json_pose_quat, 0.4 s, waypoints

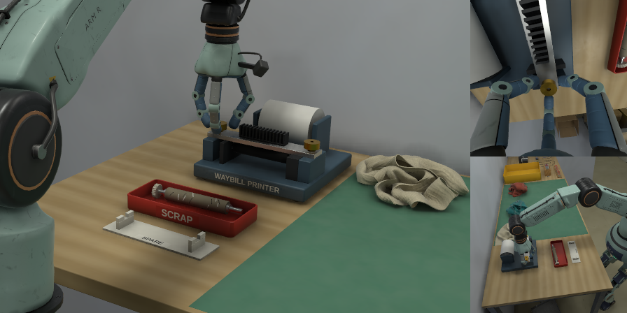R 603 -124 95, -2 -1 -100, -50 86 0, 35, tips 0 -26 147, 22 13 146, -22 13 147. Base. Camera -737 -372 519, 93 15 -34, 17 -98 4
{"arm": {"position": [0.603, -0.124, 0.095], "rotation": [0.009, 0.260, -0.966, 0.001], "gripper": 0.035, "thumb": [0.000, -0.026, 0.147], "index": [0.022, 0.013, 0.146], "middle": [-0.022, 0.013, 0.147]}, "base": [0.000, 0.000, 0.000]}

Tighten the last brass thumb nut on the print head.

{"arm": {"position": [0.603, -0.123, 0.095], "rotation": [0.009, 0.253, -0.967, 0.001], "gripper": 0.024, "thumb": [0.000, -0.020, 0.147], "index": [0.018, 0.011, 0.147], "middle": [-0.017, 0.010, 0.147]}}
